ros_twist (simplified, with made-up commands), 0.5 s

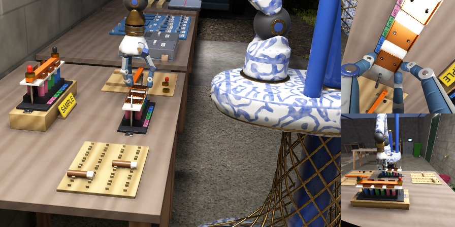R 480 64 100, 1 1 -100, 100 0 1, 40, tips 0 -55 151, 12 7 149, -12 7 150. Base. Camera 265 1389 557, 6 -92 -39, -99 -9 5

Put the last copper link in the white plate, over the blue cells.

twist: {linear: {x: 0.000, y: 0.000, z: -0.013}, angular: {x: 0.00, y: 0.00, z: 0.00}}
gripper: {position: 0.025}
thumb: {thumb_x: 0.000, thumb_y: 0.000, thumb_z: 0.000}
index: {index_x: 0.000, index_y: 0.000, index_z: 0.000}
middle: {middle_x: 0.000, middle_y: 0.000, middle_z: 0.000}
cmd_vel: {linear: {x: 0.000, y: 0.000}, angular: {z: 0.000}}
